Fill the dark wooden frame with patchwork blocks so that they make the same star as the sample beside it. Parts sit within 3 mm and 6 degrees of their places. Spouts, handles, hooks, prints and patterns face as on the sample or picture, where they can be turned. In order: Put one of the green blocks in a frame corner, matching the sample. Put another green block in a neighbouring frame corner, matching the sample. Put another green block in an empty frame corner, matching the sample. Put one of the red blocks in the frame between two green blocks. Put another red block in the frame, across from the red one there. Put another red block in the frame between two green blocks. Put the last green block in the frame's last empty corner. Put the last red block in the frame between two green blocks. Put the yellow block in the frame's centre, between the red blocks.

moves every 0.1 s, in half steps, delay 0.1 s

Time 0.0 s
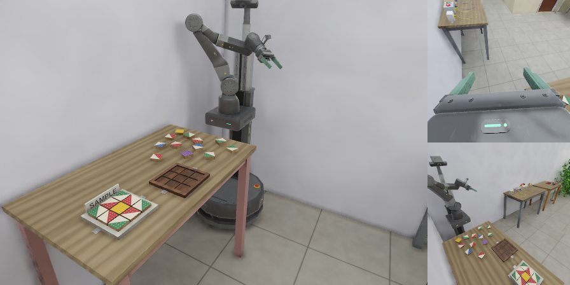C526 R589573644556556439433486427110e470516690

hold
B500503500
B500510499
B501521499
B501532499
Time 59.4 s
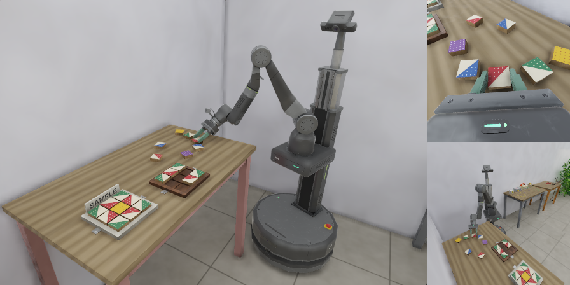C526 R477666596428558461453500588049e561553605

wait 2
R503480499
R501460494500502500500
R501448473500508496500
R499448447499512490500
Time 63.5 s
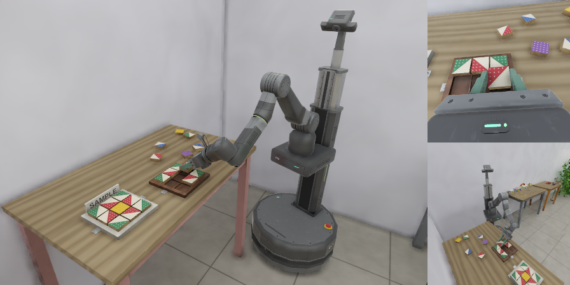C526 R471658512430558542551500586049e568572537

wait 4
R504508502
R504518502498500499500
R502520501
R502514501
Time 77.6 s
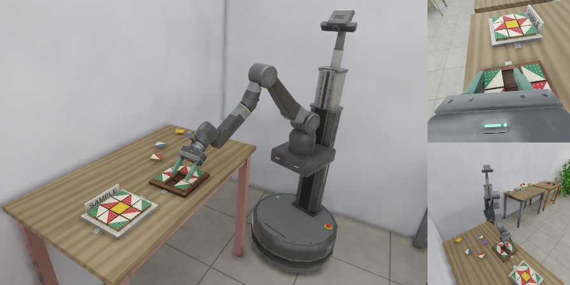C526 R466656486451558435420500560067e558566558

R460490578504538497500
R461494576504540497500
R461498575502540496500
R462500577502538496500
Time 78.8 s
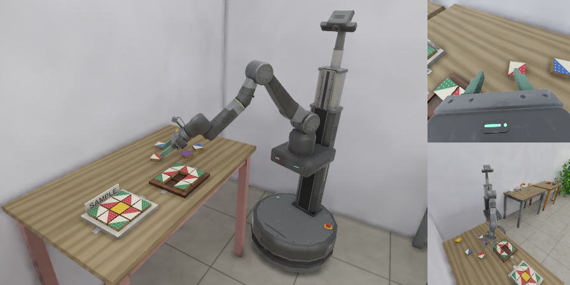C526 R439653535421561496494499600067e554566566

R474510547502526505500
R484512530500518504500
R492506514
R500502504
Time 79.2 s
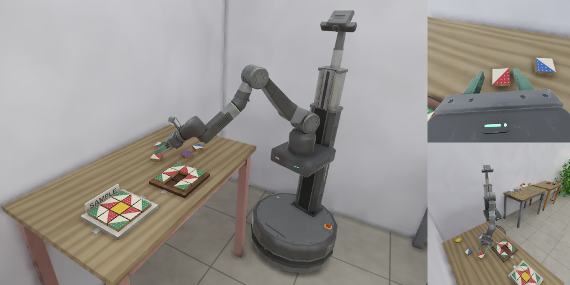C526 R433656545419557512514500599067e549570566

R503498499500500500500
hold
R503498499
R500502500
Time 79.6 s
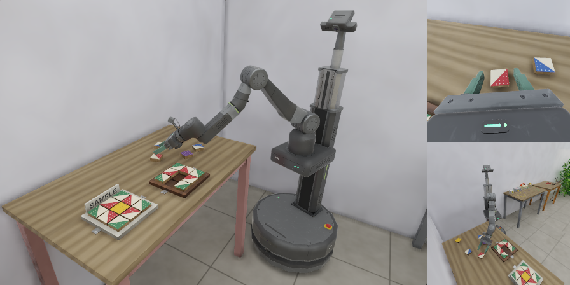C526 R432657546419557513515500599067e549571566

R489524503
R479544505
R482542504
R495526502500500500460
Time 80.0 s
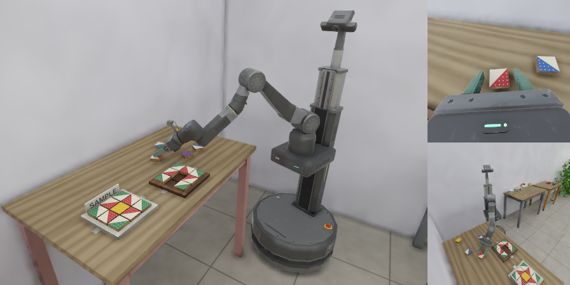C526 R430662546419557513515500599067e546575566

R502510501500502500460
R502502501500500500460
R503500499
R502500501500500500460
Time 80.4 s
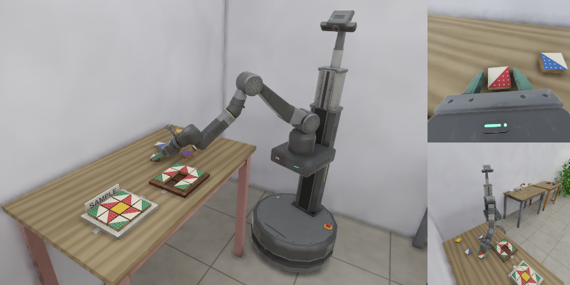C526 R429666546419558513516500599057e544578566

R503500499500500500490
R503500499500500500490
R503500499500500500490
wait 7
R503480499
R505460496500502500500
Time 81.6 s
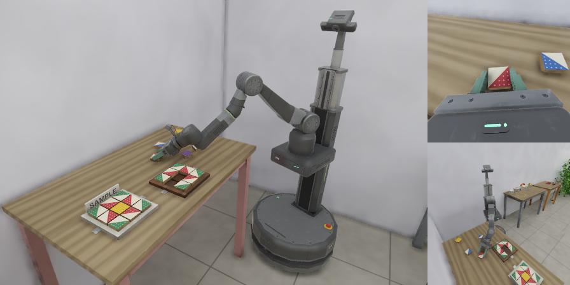C526 R429666546419558513516500599049e544578566

R515444476501506503500
R526444453501510503500
R536456431499514502500
R542470416500516500500
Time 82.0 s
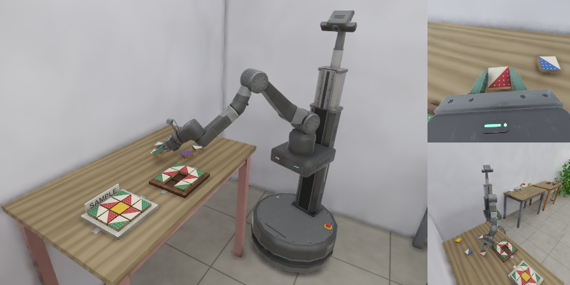C526 R432655539419557517521500598049e549574562

R545484409502518501500
R545492409500518500500
R545496409500516500500
R546498411500516500500
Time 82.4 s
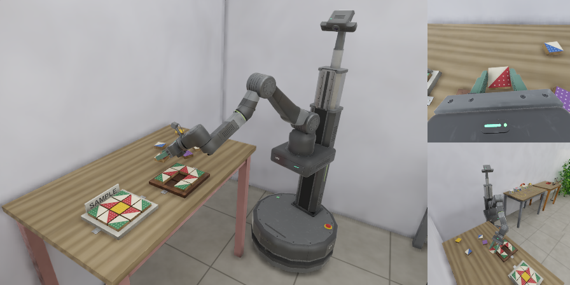C526 R443652517423557528535500594049e556577545

R547500410500516500500
R544502410500516500500
R542506416500514500500
R539512424500514500500
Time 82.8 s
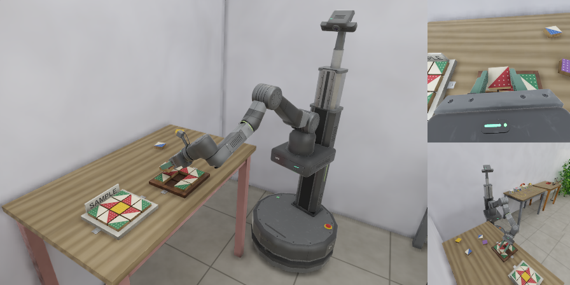C526 R452653500426557536544500590049e560584534

R530518446500510500500
R518522467500508500500
R508516486
R502512496
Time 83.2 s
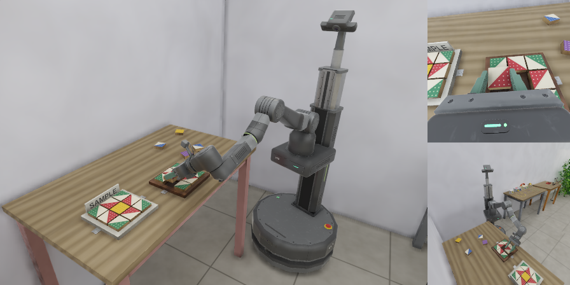C526 R458657489429557542551500586049e562595525

R501506503
R501502503
hold
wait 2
R502508501
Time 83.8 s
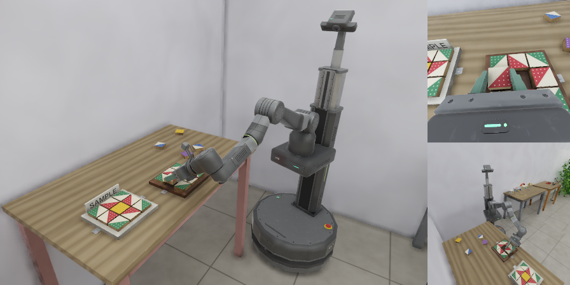C526 R458659489429557542551500586049e562597524

R502518501
R502520501
R501512503
R501508503
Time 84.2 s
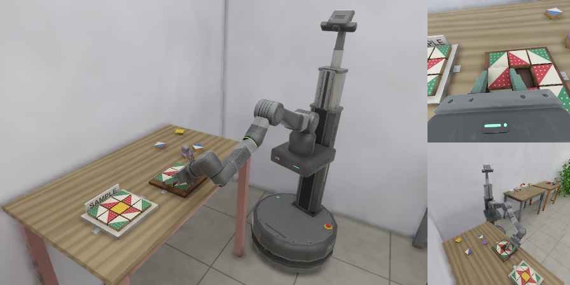C526 R458662489429557542551500586049e562598524

R501508503
R502506501
hold
hold
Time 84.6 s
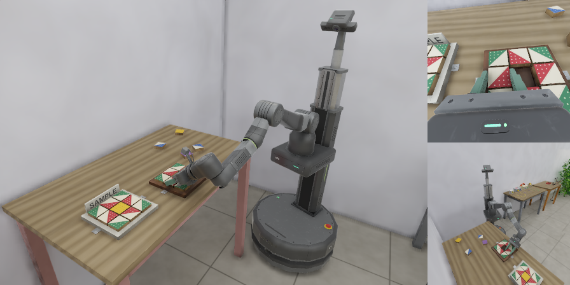C526 R458664489429557542551500586049e561599523

R502498501498500499518
hold
hold
hold
hold
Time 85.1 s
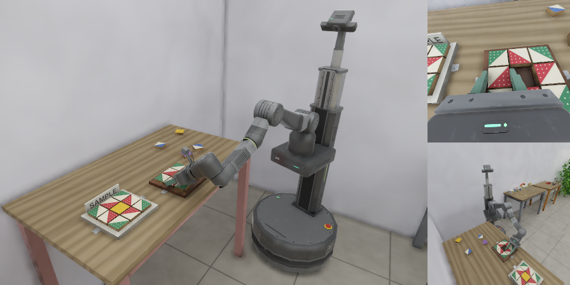C526 R458664489430558541551500586057e561599523

hold
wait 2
R502480505
R500460512
R499448540500508500500
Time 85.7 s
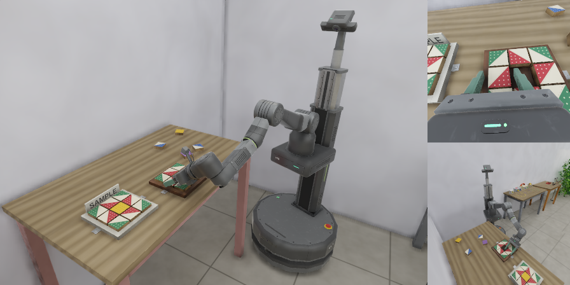C526 R458663489430558541551500586067e561598524

R496452573500516500500
R495464597500522500500
R495478609500524500500
R494490615500526500500
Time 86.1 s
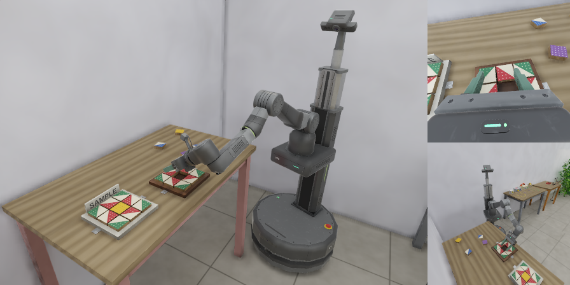C526 R457653503434558548559500581067e561589530

R495494618500526500500
R496496616501526498500
R496498616501526498500
R497500614502526501500
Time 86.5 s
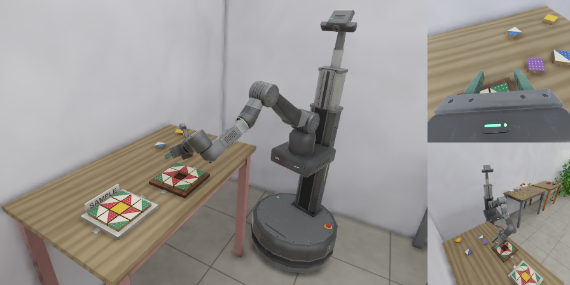C526 R455652528445558560574500568067e556582540

R497500614502526501500
R497498614500526500500
R497496614500526500500
R497496614500526500500
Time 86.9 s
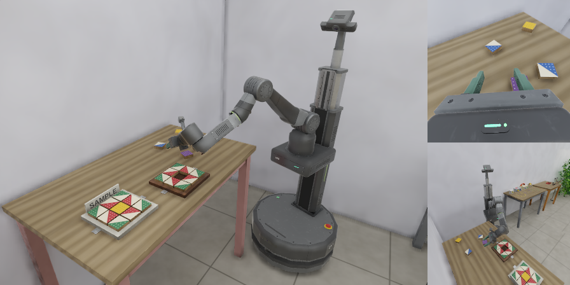C526 R453652553458558570585500552067e551579550

R498498613500526500500
R498500613502526501500
R498498613502526501500
R496498612500526500500
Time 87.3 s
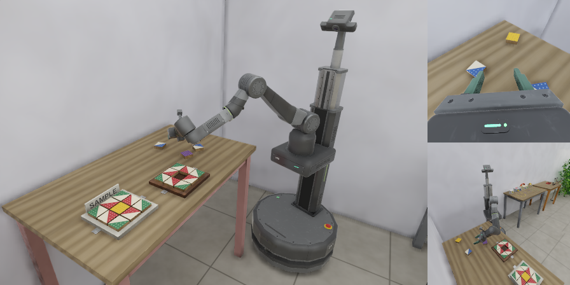C526 R452652578472558577594500535067e546579560

R496498612500524500500
R499500611500524500500
R500500609502526501500
R500504605502524501500
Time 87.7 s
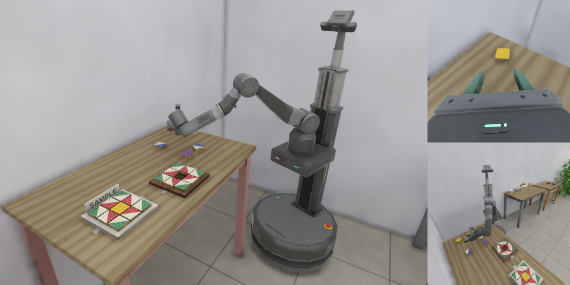C526 R450652603487558581599500516067e539581572

R498508595500522500500
R500510571500518500500
R502514547502512501500
R504508523
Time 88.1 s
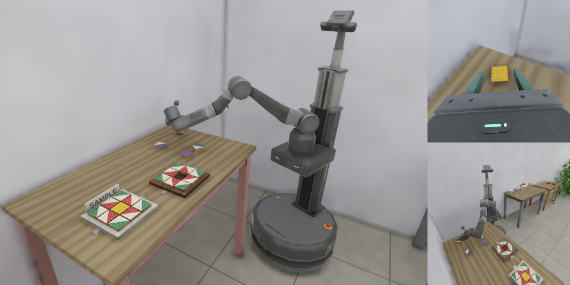C526 R449654623501558582600499499067e533587581

R502502508
R503498499500500500500
hold
R502502501
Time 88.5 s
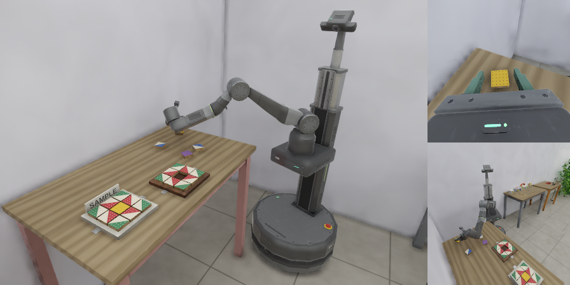C526 R449656626503557582600500497067e532589583

R502522513
R504544523
R506544519
R504528509499500502460
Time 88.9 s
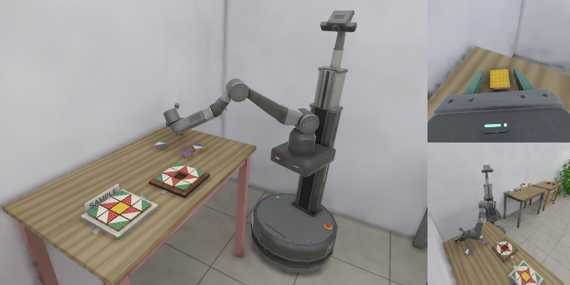C526 R449662629503557582600499497067e530592584

R504510502499500502460
R502502501500500500460
R501500498500500500460
R503500499500500500490
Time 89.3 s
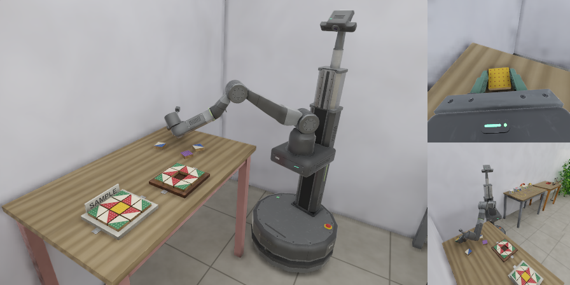C526 R449665630503557582600500497049e530593585

R503500499500500500490
R503500499500500500490
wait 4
R503480499
R503460495500498500500
R505444471500492500500
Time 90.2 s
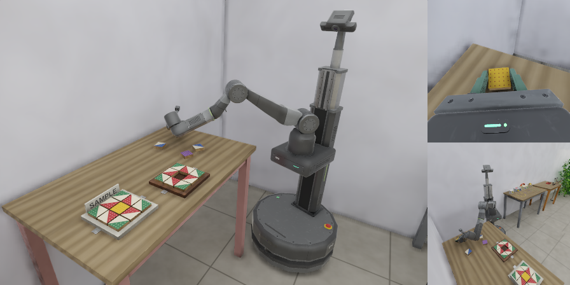C526 R449661629502557582600500497049e531590584

R509444441500486500500
R512454415500480500500
R512472402500476500500
R512486395500474500500
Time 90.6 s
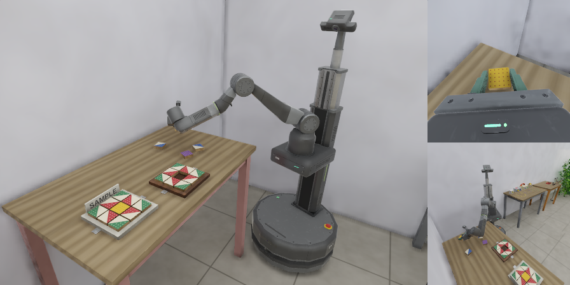C526 R451652615492557582600500509049e537582579

R513492393500474500500
R513496393500476500500
R513498393500476500500
R513498393500474500500
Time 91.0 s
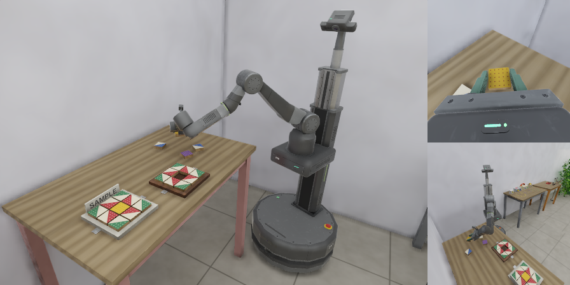C526 R453651592477557579596500528049e544576568

R513498393498474499500
R513498393498474499500
R512498390499474502500
R514498391499474502500
